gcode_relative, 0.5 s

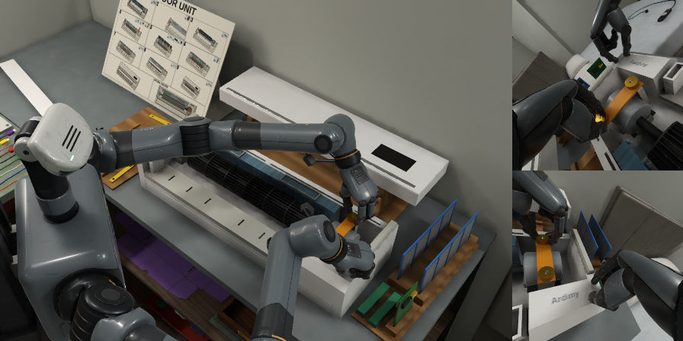R 615 -164 146, 3 17 -99, 97 -23 -1, 5, tips 17 31 124, 25 61 125, 6 44 75, -13 40 67. L 702 -19 141, 3 -1 -100, -28 96 -2, 13, tips 17 -28 123, 25 -62 125, 6 -54 123, -13 -41 57. Base. Camera 173 -793 1165, 24 68 -69, 94 -33 0

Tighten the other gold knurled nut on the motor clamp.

T1 G91 G1 X0.0 Y0.0 Z0.0 A0.0 B0.0 C0.0 S4.5
T2 G91 G1 X0.1 Y0.6 Z0.2 A0.3 B0.0 C0.0 S13.4
T2 M100 (thumb) -4.7 37.2 16.0
T2 M100 (index) 2.0 -27.9 11.9
T2 M100 (middle) 0.0 -13.3 7.2
T2 M100 (ring) -0.2 0.4 -0.9
